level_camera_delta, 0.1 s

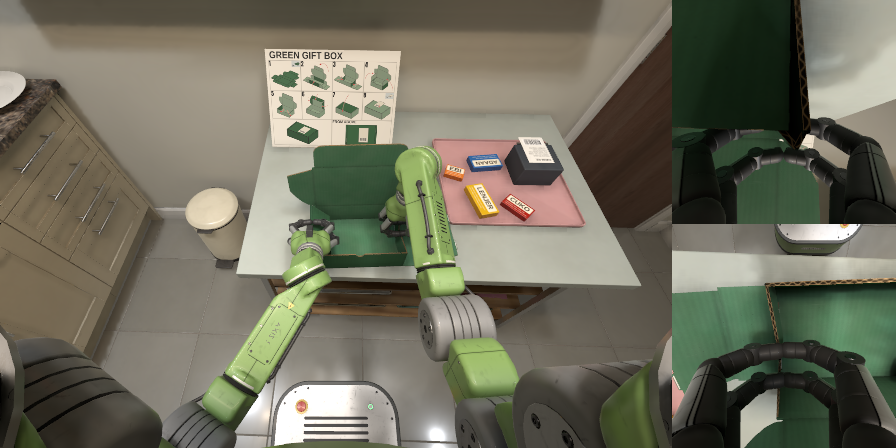R 168 707 436, 1 100 2, -100 1 -3, 0, tips 18 -6 128, 18 4 129, -18 5 129, -18 -5 130. L -61 695 439, -2 57 82, -100 0 -3, 27, tips 19 17 131, 18 -26 131, -18 -8 131, -18 8 131. Base. Head 0 57. Camera 767, 0 84 54, 100 0 0

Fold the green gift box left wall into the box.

R501517496497500501500t500516490i500475480m500473479r500527478 L499503502500500501490t500494497i500509496m500507495r500493495 B500500500
